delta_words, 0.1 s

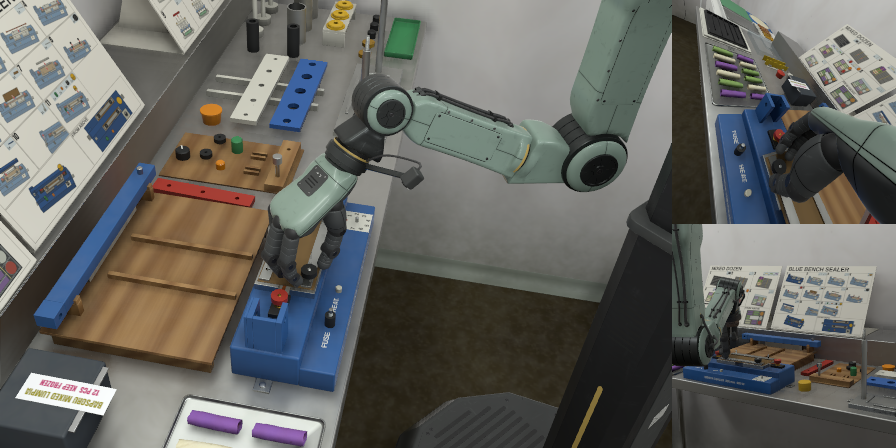R -9 756 794, 0 100 0, -85 0 -52, 33, tips 20 30 149, 31 82 150, 8 82 150, -13 48 79. Base. Camera 855, 3 65 76, 100 -4 0

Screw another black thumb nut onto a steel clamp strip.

R right 0 ccw 16 close 1t500500500i500500500m500500499r500500500 B500500500
